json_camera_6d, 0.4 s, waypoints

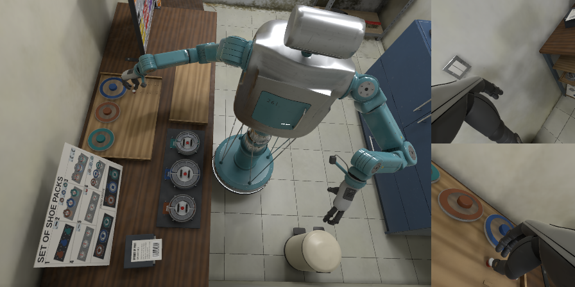R -432 -292 1330, -11 42 90, -97 -24 0, 13, tips 15 33 123, 23 61 125, 6 61 124. L 415 225 942, -9 42 90, 27 -86 43, 96, tips 15 12 123, 21 -106 124, 4 -106 125. Base. Camera 1176, 9 -42 -90
{"right": {"position": [-0.432, -0.292, 1.330], "rotation": [-0.219, 0.874, -0.433, -0.970, -0.245, -0.004], "gripper": 0.013, "thumb": [0.015, 0.033, 0.123], "index": [0.023, 0.061, 0.125], "middle": [0.006, 0.061, 0.124]}, "left": {"position": [0.415, 0.225, 0.942], "rotation": [-0.957, -0.287, 0.033, 0.273, -0.862, 0.426], "gripper": 0.096, "thumb": [0.015, 0.012, 0.123], "index": [0.021, -0.106, 0.124], "middle": [0.004, -0.106, 0.125]}, "base": [0.000, 0.000, 0.000]}

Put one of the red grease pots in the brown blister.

{"right": {"position": [-0.432, -0.292, 1.330], "rotation": [-0.219, 0.875, -0.431, -0.970, -0.245, -0.005], "gripper": 0.019, "thumb": [0.015, 0.030, 0.124], "index": [0.023, 0.064, 0.126], "middle": [0.006, 0.064, 0.126]}, "left": {"position": [0.415, 0.225, 0.942], "rotation": [-0.957, -0.287, 0.033, 0.273, -0.862, 0.426], "gripper": 0.096, "thumb": [0.015, 0.012, 0.123], "index": [0.021, -0.106, 0.124], "middle": [0.004, -0.106, 0.125]}, "base": [0.000, 0.000, 0.000]}
